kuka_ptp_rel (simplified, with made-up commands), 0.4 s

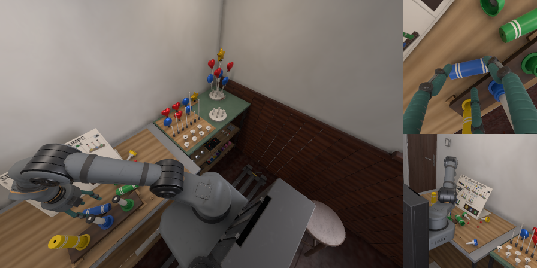R joints -29 -20 55 79 -15 53 -144, 491 414 97, 1 -1 -100, 1 -100 1, 76. Torso joints 808. Base. Camera -6 115 846, 45 -44 -78, -70 -71 0

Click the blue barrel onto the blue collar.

PTP_REL {A1 -0.41, A2 0.19, A3 4.50, A4 -2.16, A5 0.74, A6 -2.76, A7 1.09}
